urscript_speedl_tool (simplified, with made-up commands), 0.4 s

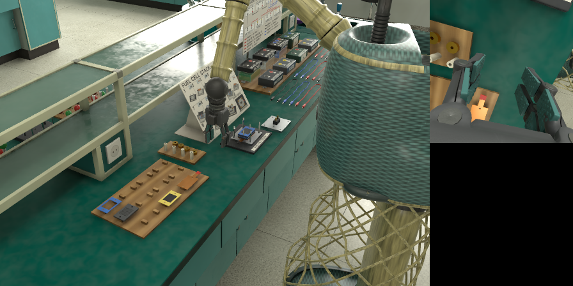R 5 982 1583, 0 100 1, 86 0 -51, 60. Base. Camera 1934, 0 53 85, 100 0 0

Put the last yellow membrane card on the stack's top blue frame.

speedl(in_tool([-0.244, -0.015, -0.001, 0.00, 0.00, 0.00]), a=5)
rq_move(119)
set_base([0.000, 0.000, 0.000])
